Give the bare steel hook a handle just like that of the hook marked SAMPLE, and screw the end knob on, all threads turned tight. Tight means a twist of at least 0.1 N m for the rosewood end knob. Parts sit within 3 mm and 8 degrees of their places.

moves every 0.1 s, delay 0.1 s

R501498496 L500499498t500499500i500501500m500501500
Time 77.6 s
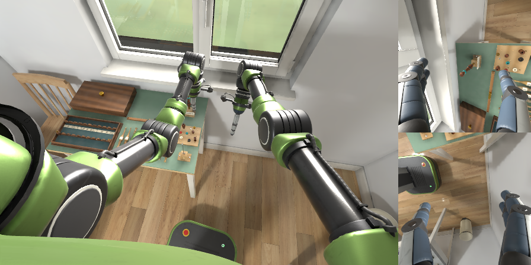C560 R546692374500600500530500595126t500425646i512574647m488574647e555609308 L502692412515588546473548416126t500575645i512426647m488426647e472636318

R506498498501501500500 L500499498499503500500t500491500i500509500m500509500
R514498501502503500500 L499500497498508501500t500488500i500512500m500512500
R523498504504505500500 L498502496497518502500t500489500i500511500m500511500
R531497506505507500500 L497505493495530503500t500489500i500511500m500511500
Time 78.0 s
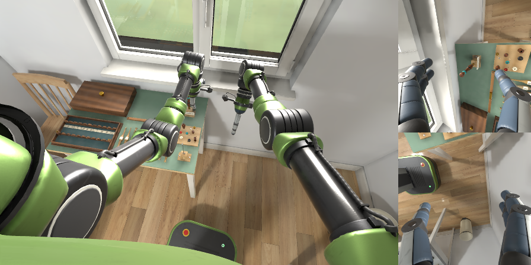C560 R548692375500600500531500595126t500425646i512574647m488574647e556609309 L502692412516588544471547417117t500568646i512434647m488434647e472636319

R535497507506508500500 L497506492493539504500t500489500i500511500m500511500
R536497507506508500500 L496507491492545506500t500489500i500511500m500511500
R531498505505507500500 L496508490493547508500t500489500i500511500m500511500
R525498503504505500500 L496508490494548509500t500489500i500511500m500511500
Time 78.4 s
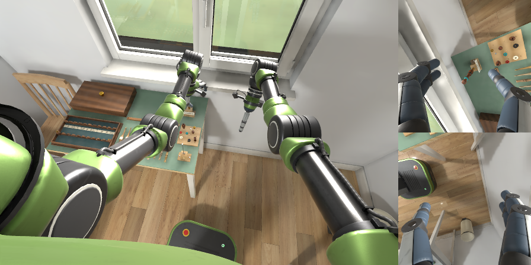C560 R558692378500600506539494592126t500425646i512574647m488574647e561612307 L501694410527592530440540431090t500554646i512447647m488447647e472633322

R516498501 L496508489495548509500t500489500i500511500m500511500
R508498499501502499500 L497507489496548510500t500489500i500511500m500511500
L497508489497548510500t500489500i500512500m500512500
R501498497 L497508489499548511500t500496500i500503500m500503500
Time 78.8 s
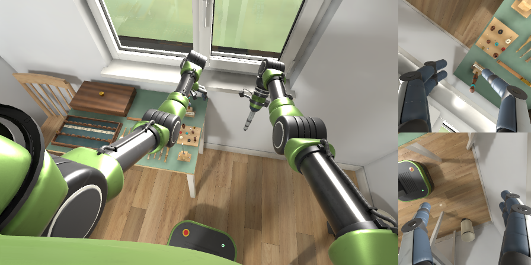C560 R564692380501600509543491590126t500425646i512574647m488574647e565613306 L500698406527596507407528478062t500540646i512461647m488461647e474631324

L497508489501547511500t500491498i500507499m500507499
L497508488502547511500t500496500i500504500m500504500
L497508488504548510500t500492498i500507499m500507499
L497509488505548510500t500482495i500515497m500515497
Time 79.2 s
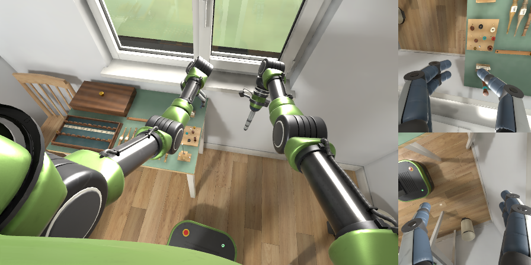C560 R565692380502600509544491590126t500425646i512574647m488574647e565612306 L499701403516599495406516529047t500532645i512468647m488468647e476634320

L497508489506545509500t500495499i500504499m500504499
L498507490506540507500t500504502i500498501m500498501
L498505491505532505500
L499504493504524504500
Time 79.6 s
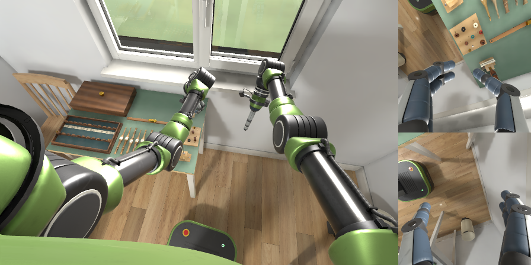C560 R565692380502600509544491590126t500425646i512574647m488574647e565612307 L497703400505600496427506568033t500524644i512475645m488475645e474642310

L499503495503517503500
L499502496502511502500
L499501497502507501500
L499500497501505500500
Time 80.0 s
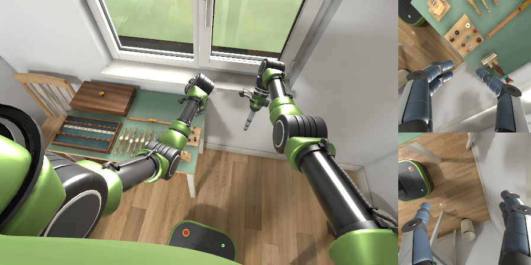C560 R565692380502600509544491590126t500425646i512574647m488574647e565612307 L497705399500600499446501584042t500530646i512471647m488471647e473646305

hold
L500499498501502500500
hold
hold
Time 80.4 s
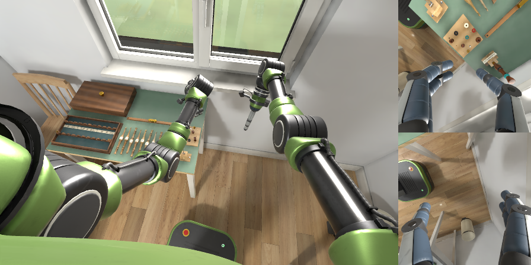C560 R565692380502600509544491590126t500425646i512574647m488574647e565612307 L497705398500600500449500586042t500530646i512471647m488471647e472647303

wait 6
L499498498
hold
hold
L500499498
hold
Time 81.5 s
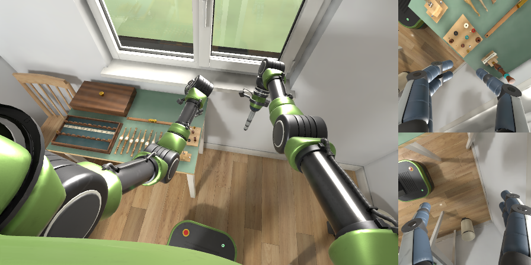C560 R565692380502600509544491590126t500425646i512574647m488574647e565612307 L497705398500600500449500586042t500530646i512471647m488471647e472647302

hold
R500499497 L500500499
R500504497e501505501 L500505499e501504503
R500512497e501513500 L500512499e501512503
R500521496e501522500 L500522498e501521503
R500529497e501519504 L500529499e501525503
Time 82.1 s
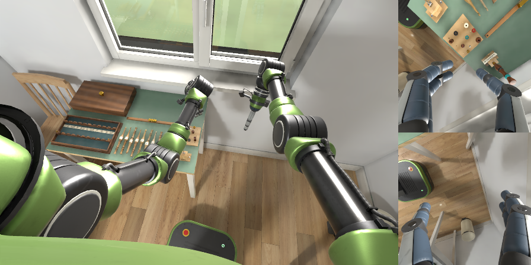C560 R565692380502600509544491590126t500425646i512574647m488574647e565612307 L497705398500600500450500586042t500530646i512471647m488471647e472648303

R500533498e501516506 L500534499e501526503
R500533498e501517506 L500533499e501527503
R500530497e501521504 L500531498e501527503
R500526497e501526501 L500527498e501527503
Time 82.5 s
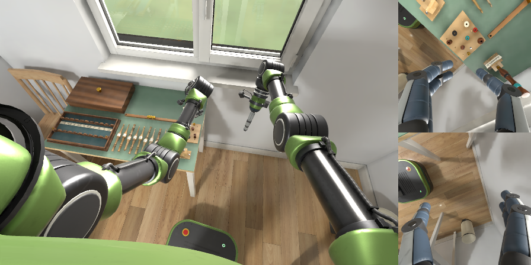C560 R565693380502600509544491589126t500425646i512574647m488574647e565612308 L497706398500600500450500586042t500530646i512471647m488471647e472649303

R500526496e501527501 L500527498e501527503
R500526496e501527501 L500527499500501500500e501527503
R500526497e501528500 L500526499e501527503
R500521497e500532498 L500521499e501526503
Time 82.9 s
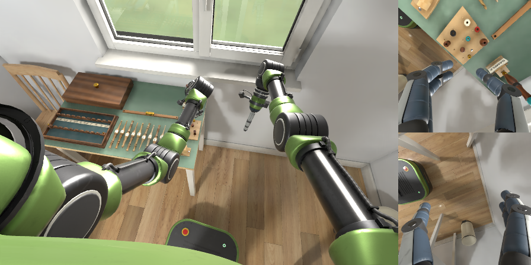C560 R565693380502600509544491590126t500425646i512574647m488574647e565611308 L497706398500600500450500586042t500530646i512471647m488471647e472648303

R499513497e500523498 L500513499e501518503
hold
hold
hold
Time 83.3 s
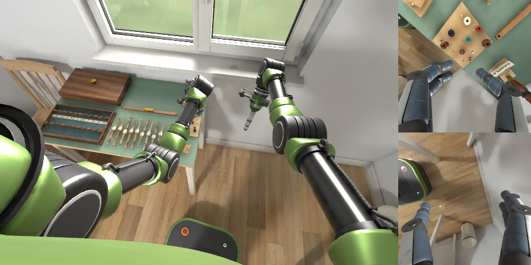C560 R565692380502600509544491590126t500425646i512574647m488574647e565613306 L497705398500600500450500587042t500530646i512471647m488471647e472647302

R500499497
hold
hold
L499504502500495500500t500494500i500506500m500506500
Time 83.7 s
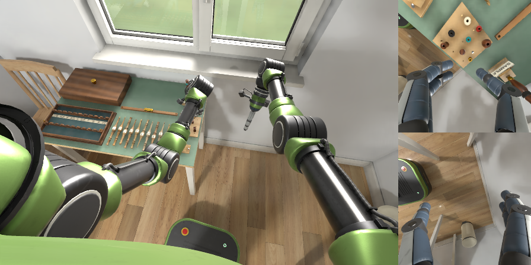C560 R564692380502600509544491590126t500425646i512574647m488574647e565612307 L497705398500600500450500587042t500530646i512471647m488471647e472648303

L498509505500489500500t500487500i500512500m500512500
L497517510500480500500t500487500i500512500m500512500
L497523513500475500500t500497499i500503499m500503499
L497525513500476500500t500488495i500510497m500510497
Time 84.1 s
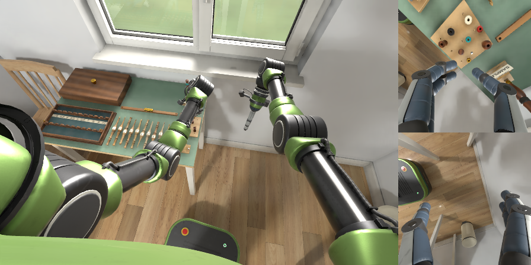C560 R565692380502600509544491590126t500425646i512574647m488574647e565612307 L496707400500600500442500581024t500520646i512480647m488480647e473646306

L497522509500482500500t500497499i500502499m500502499
L498516504500489500500t500487496i500510498m500510498
L499510501t500482492i500514495m500514495
L500506499t500503502i500500501m500500501
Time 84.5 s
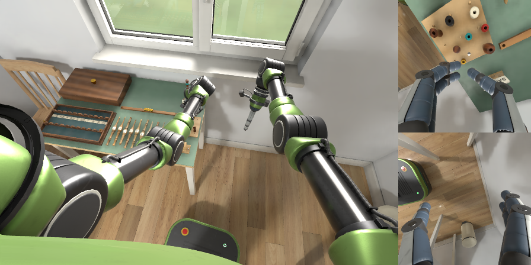C560 R564692380502600509544491590126t500425646i512574647m488574647e565612307 L496715403500600499426500567012t500514643i512485645m488485645e476639314

L500504499t500501502i500501501m500501501
Lt500512506i500493504m500493504
L500500499
hold
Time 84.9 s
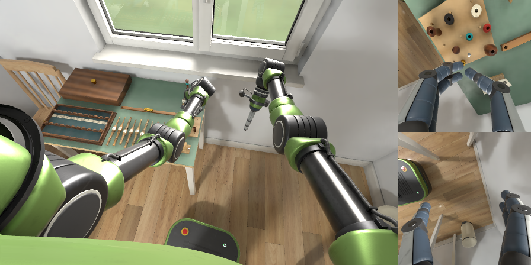C560 R565692380502600509544491590126t500425646i512574647m488574647e565612307 L496717404500600499424500565004t500510644i512489645m488489645e477638315

hold
Li500499500m500499500
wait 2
L500507498
L500514498501500500500
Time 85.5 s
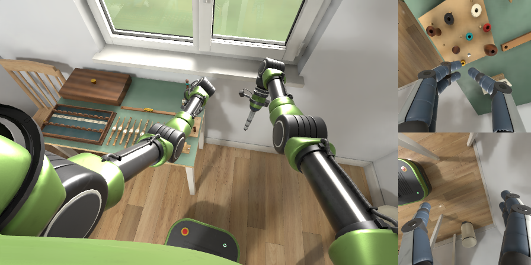C560 R565692380502600509544491590126t500425646i512574647m488574647e565612307 L496717404500600499424500565012t500515646i512486647m488486647e477638315

L500521498
L500523498
L500520498
L500514498
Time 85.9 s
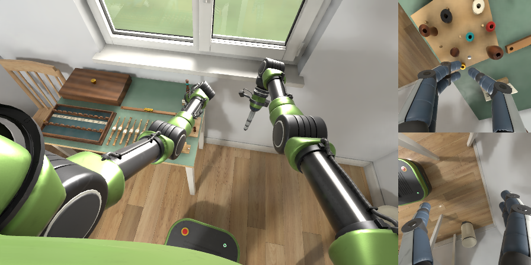C560 R565692380502600509544491590126t500425646i512574647m488574647e565612307 L496723404500600500424500565012t500515646i512486647m488486647e478635317

hold
L500503498
hold
L499501497t500501500
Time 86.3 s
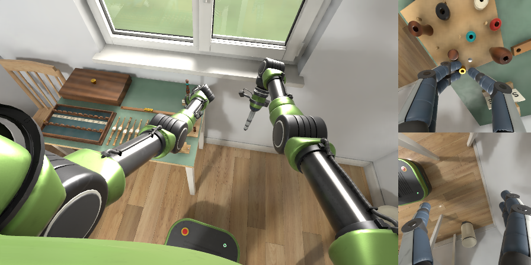C560 R564692380502600509544491590126t500425646i512574647m488574647e565612307 L496727404500600500424500565012t500515645i512486647m488486647e479632321

hold
hold
Li500499500
Lm500499500
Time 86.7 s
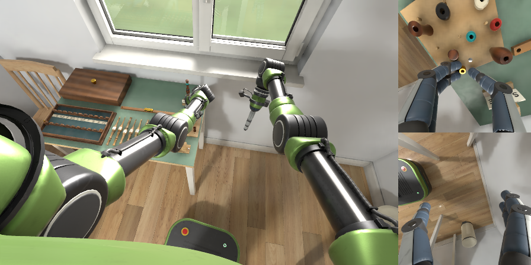C560 R565692380502600509544491590126t500425646i512574647m488574647e565612307 L496727404500600500424500565012t500515645i512486646m488486646e479632321

hold
hold
L499500497t500496500i500504500m500504500
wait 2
Lt500496500i500504500m500505500
Lt500496500i500504500
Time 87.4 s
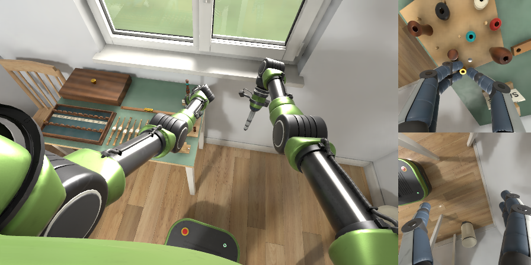C560 R565692380502600509544491590126t500425646i512574647m488574647e565612307 L496727404500600500424500565006t500512645i512489646m488489646e479632321

Lt500498500i500504500m500505500
Lt500501500i500505500m500505500
Lt500499500i500503500m500502500
Lt500496499i500502499m500502499
hold
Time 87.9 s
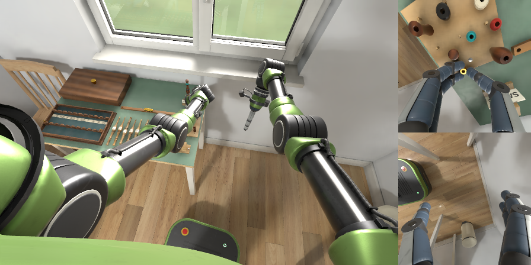C560 R564692380502600509544491590126t500425646i512574647m488574647e565612307 L496727404500600500424500565003t500512646i512492647m488493647e479632321

hold
hold
hold
L500496497
L499489496
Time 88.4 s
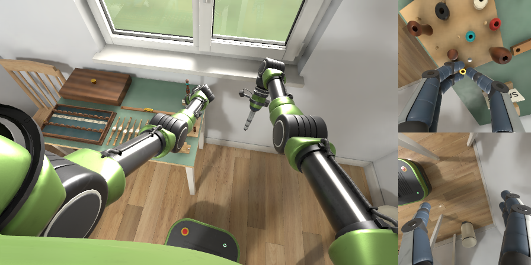C560 R565692380502600509544491590126t500425646i512574647m488574647e565612307 L496727404500600501424500565002t500511646i512491647m488492647e479632321

L499478494
L497467489
L494460478
L492457465
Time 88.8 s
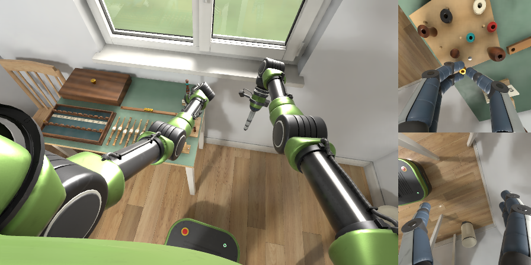C560 R564692380502600509544491590126t500425646i512574647m488574647e565612306 L495723403500600500424500565002t500510646i512491647m488492647e477638315

L490456456
L489456451
L488456450
L487456449
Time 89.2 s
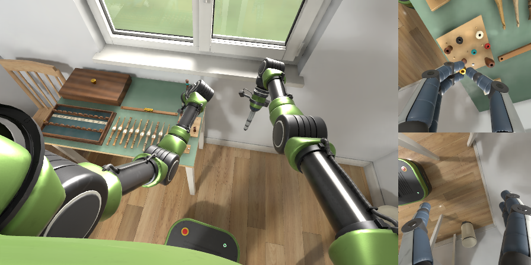C560 R565692380502600509544491590126t500425646i512574647m488574647e565612307 L493708391500600501424500565002t500510646i512491647m488492647e471649300

L488456449
L488456450
L489459453
L490462458
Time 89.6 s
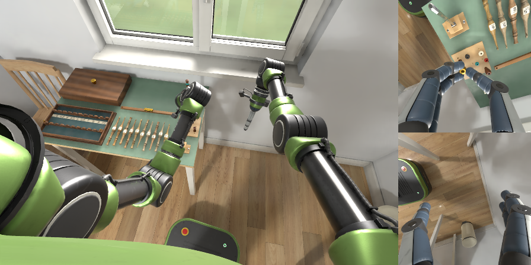C560 R565692380502600509544491590126t500425646i512574647m488574647e565612307 L489694375500600501424500565002t500510646i512491647m488492647e466656286

L492470466
L494477473
L495484481
L497488487
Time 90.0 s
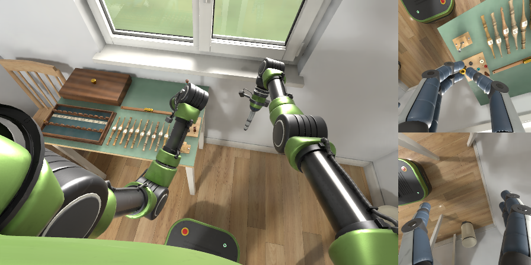C560 R565692380502600509544491590126t500425646i512574647m488574647e565612307 L486683363500600501424500565002t500510646i512491647m488492647e463658279

L498492491
L499495494
L499497495
hold
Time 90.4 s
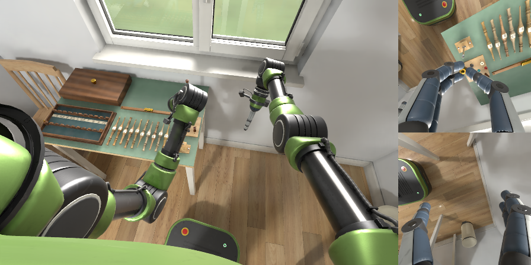C560 R565692380502600509544491590126t500425646i512574647m488574647e565612307 L485680360500600500424500565002t500510646i512491647m488492647e462659277

L500498498
L500498498
hold
hold
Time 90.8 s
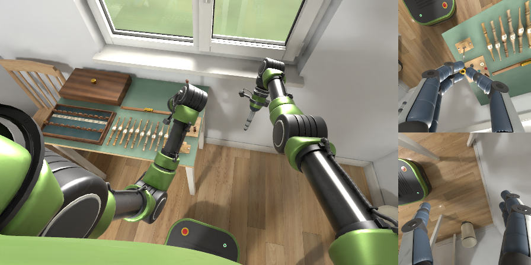C560 R565692380502600509544491590126t500425646i512574647m488574647e565612307 L485680359500600500424500565002t500510646i512491647m488492647e462659277

hold
L498503497
L495507494
L494511492
L493511491
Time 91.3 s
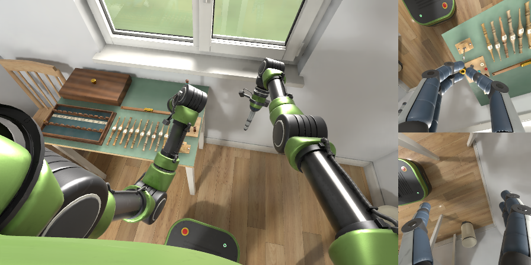C560 R565692380502600509544491590126t500425646i512574647m488574647e565612307 L484680359500600500424500565002t500510646i512491647m488492647e462659276

L495510493
L497509496
L500507498
L500506499
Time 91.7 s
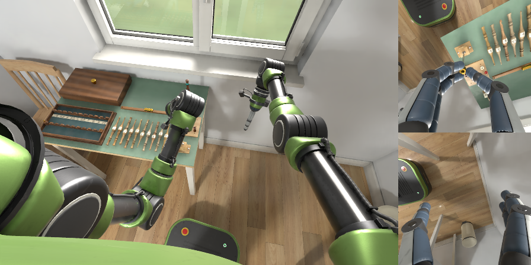C560 R565692380502600509544491590126t500425646i512574647m488574647e565612307 L482684357500600500424500565002t500510646i512491647m488492647e460660273

L501504499
L500503499
hold
hold
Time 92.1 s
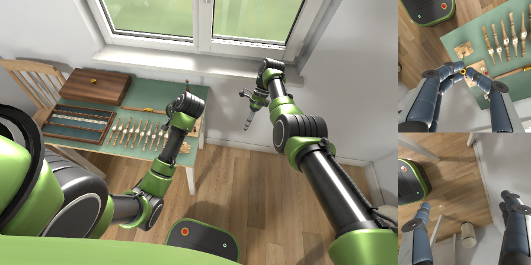C560 R565692380502600509544491590126t500425646i512574647m488574647e565612307 L482686357500600500424500565002t500510646i512491647m488492647e460660272

hold
L500506498
L500514498
L499524498
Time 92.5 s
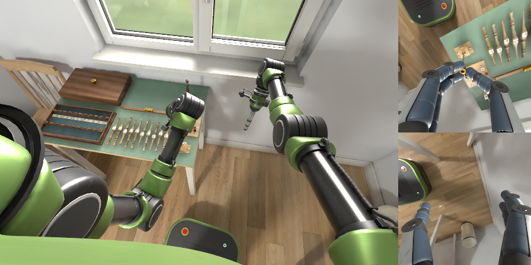C560 R565692380502600509544491590126t500425646i512574647m488574647e565612307 L482687357500600500424500565002t500510646i512491647m488492647e460660272

L499530499502500498500
L498529498505500496500
L498525497509500493500
L498520497512500491500
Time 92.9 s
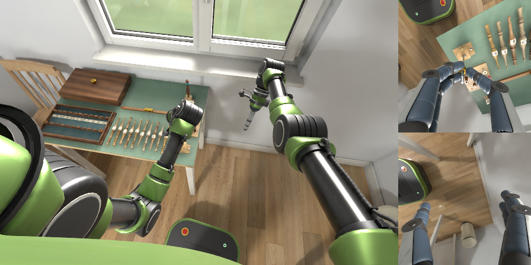C560 R565692380502600509544491590126t500425646i512574647m488574647e565612307 L482696357502600503424500565002t500510646i512491647m488492647e458660268

L498518497514500489500
L498518497514500488500
L498518496514500488500
L498519496513500489500
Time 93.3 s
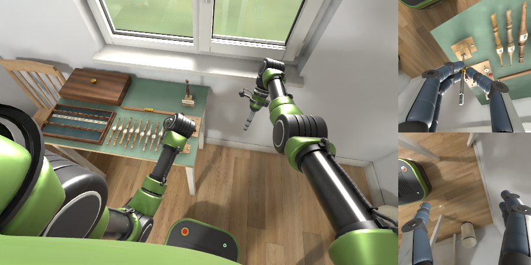C560 R565692380502600509544491590126t500425646i512574647m488574647e565612307 L482703357514597517424500565002t500510646i512491647m488492647e453661258

L498520497511500491500
L499521497508500494500
L500521498
L500518498
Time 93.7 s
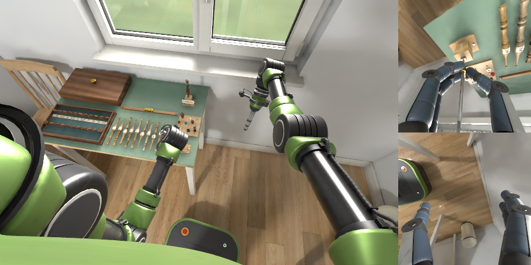C560 R565692380502600509544491590126t500425646i512574647m488574647e565612308 L481708356523593527424500565002t500510646i512491647m488492647e450660249

L500513499
L500508498
L500504498t500498499
L500502498t500501499i500499500m500499499
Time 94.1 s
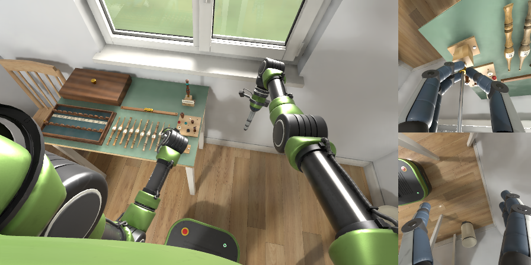C560 R565692380502600509544491590126t500425646i512574647m488574647e565612307 L481713356524593529424500565002t500510646i512491646m488492647e449660248

Lt500506500i500493500m500493500
Lt500509500i500489500m500489500
Lt500509500i500489500m500490500
Lt500505500i500493500
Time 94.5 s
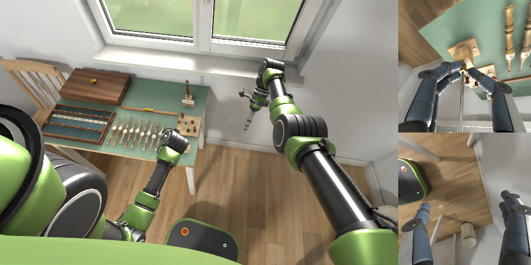C560 R565692380502600509544491590126t500425646i512574647m488574647e565612307 L481714356524593529424500565015t500517645i512485646m488485647e449660248

Li500497500
Lm500499500
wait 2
L496498494
L492496488
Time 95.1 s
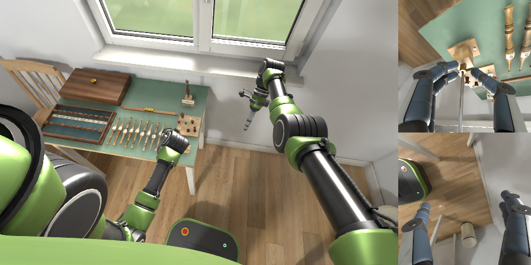C560 R565692380502600509544491590126t500425646i512574647m488574647e565612307 L481714356524593529424500565023t500520645i512480646m488480647e449660248

L486494481
L482493481500500500500
L478493491498500501500
L476494508496499502500
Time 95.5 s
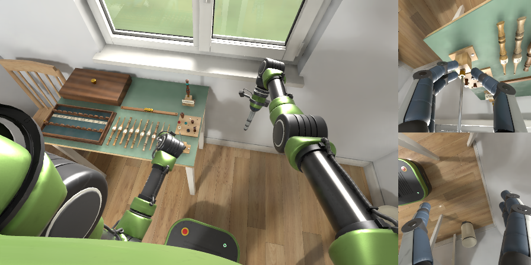C560 R565692380502600509544491590126t500425646i512574647m488574647e565612307 L478712352524593529424500565023t500520645i512480646m488480647e447659243

L474493530494498505500
L473494546492497506500
L478493557491497508500
L485493562490497508500
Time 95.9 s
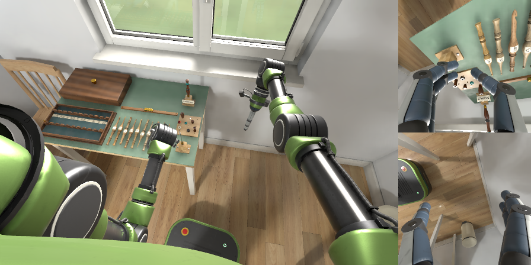C560 R565692380502600509544491590126t500425646i512574647m488574647e565612308 L468711361519596523422501563023t500520645i512480646m488480647e451660250

L497494564490497508500
L509494564490496508500
L520496562491496508500
L528496560491497508500
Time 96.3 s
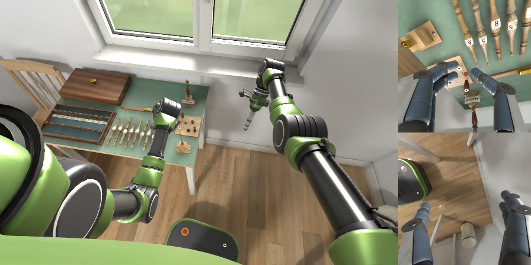C560 R565692380502600509544491590126t500425646i512574647m488574647e565612307 L467710379511599513421501561023t500520645i512480646m488480647e457659276

L531497555492497507500
L529497548493498506500
L523500536495498504500
L517503525497499503500
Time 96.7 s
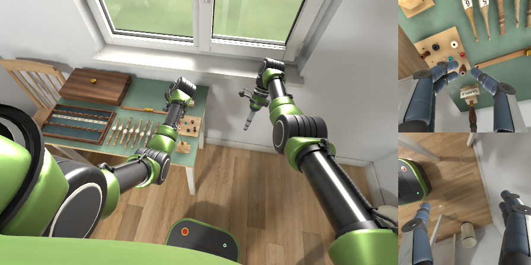C560 R565692380502600509544491590126t500425646i512574647m488574647e565612307 L476709399502600502418500558023t500520645i512480646m488480647e465649301

L510506514
L505506506
L501506501500500500500
hold
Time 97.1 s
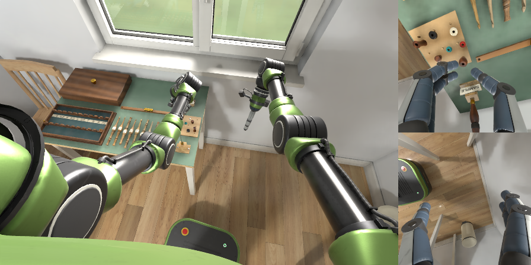C560 R564692380502600509544491590126t500425646i512574647m488574647e565612307 L480711404500600500418500557023t500520645i512480646m488480647e469643311

L500502499
L500501499
hold
hold
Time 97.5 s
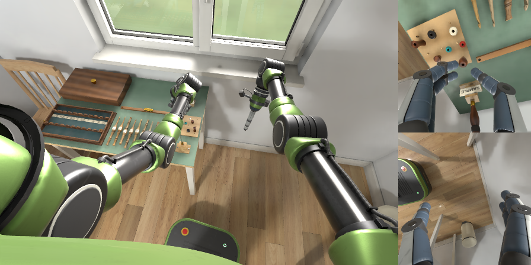C560 R565692380502600509544491590126t500425646i512574647m488574647e565612307 L480712404500600500418500557023t500520645i512480646m488480647e469642312

hold
L500506498500497500500
L500513497500495500500
L501519497500495500500
L501520498
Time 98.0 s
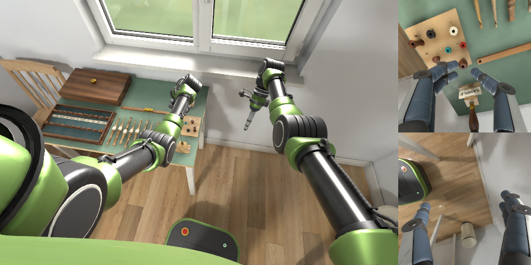C560 R565692380502600509544491590126t500425646i512574647m488574647e565612307 L480715404500600500416500554023t500520645i512480646m488480647e470642313

L501517499
L500514498500499500500
L500508498
L500504498t500496500i500503500m500504500
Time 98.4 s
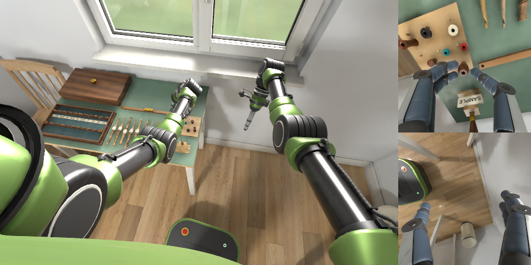C560 R565692380502600509544491590126t500425646i512574647m488574647e565612307 L480721404500600500415500553023t500520645i512480646m488480647e471640315

Lt500495500i500504500m500505500
Li500504500m500505500
L500499499t500495500i500504500m500505500
Lt500495500i500504500m500505500
